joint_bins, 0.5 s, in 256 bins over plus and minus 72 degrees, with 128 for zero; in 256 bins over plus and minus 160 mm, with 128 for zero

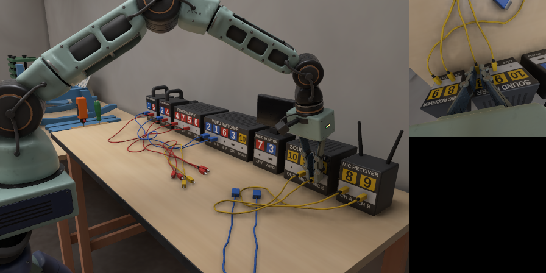R joints 17 52 -22 69 32 51 -47, 645 -300 66, 27 0 -96, 1 100 0, 11. Torso joints 316. Base. Camera -69 -751 415, 58 75 -30, 79 -61 0

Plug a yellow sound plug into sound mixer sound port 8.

128 124 129 135 128 125 126 0 128 128 128 128
